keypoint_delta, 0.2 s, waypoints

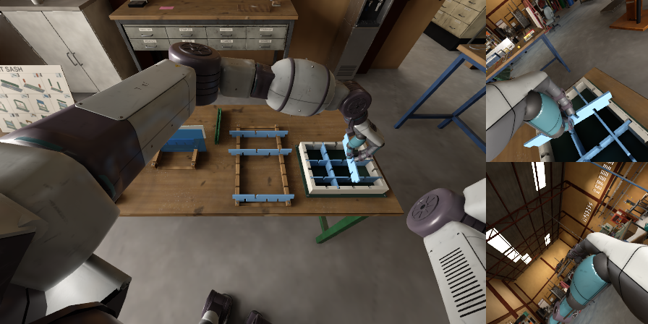R 645 -148 73, 89 -15 42, 37 -30 -88, 119, tips 21 -14 152, 30 130 154, 6 130 155. L 426 551 416, -1 100 0, -99 -1 17, 1, tips 22 -46 153, 33 -68 154, 8 -67 154. Base. Head 24 55. Camera 1427, 0 82 57, 100 0 0

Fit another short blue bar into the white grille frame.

R500500499500500501500500501 L545506503506500500498500505t501486495i499507498m500508496 B500500500
